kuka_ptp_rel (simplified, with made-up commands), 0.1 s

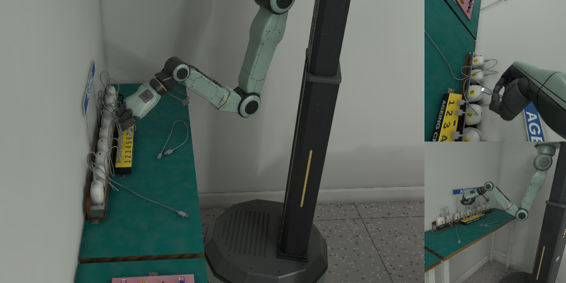R joints -38 7 124 2 -74 -46, 525 344 188, 60 -4 -80, 26 95 15, 0, tips 22 47 129, 25 64 131, 8 54 76, -13 51 68. Torso joints 655. Base. Camera 44 1732 1114, 11 -82 -56, -99 -15 4

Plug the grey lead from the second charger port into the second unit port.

PTP_REL {A1 1.83, A2 -0.33, A3 -1.88, A4 1.68, A5 5.10, A6 -7.06}
